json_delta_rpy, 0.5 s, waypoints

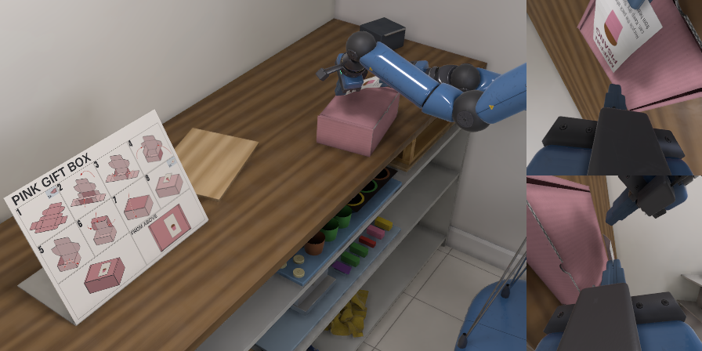R 607 -46 164, 96 0 -28, 28 0 96, 0. L 707 28 145, 34 -40 -85, -55 65 -53, 0. Base. Camera 119 1648 1105, 37 -72 -59, -89 -46 0

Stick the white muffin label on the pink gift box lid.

{"right": {"position": {"x": 6.5, "y": -2.0, "z": -28.5}, "rotation": {"roll": -0.1, "pitch": 0.8, "yaw": 0.1}}, "left": {"position": {"x": 3.8, "y": -54.6, "z": -10.7}}, "base": {"forward": 0.2, "left": 0.0, "turn_left": 0.0}}
